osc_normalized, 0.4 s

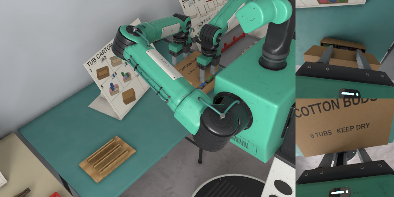R 375 -137 135, -1 0 -100, 1 -100 0, 65. L 529 -133 133, -1 0 -100, 1 -100 0, 65. Base. Camera -246 776 1028, 55 -48 -68, -71 -71 -7

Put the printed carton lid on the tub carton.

[-0.009, 0.005, -0.049, -0.015, 0.019, 0.000, -0.17, -0.002, 0.007, -0.063, -0.017, 0.021, 0.003, -0.17, 0.000, 0.000, 0.000]
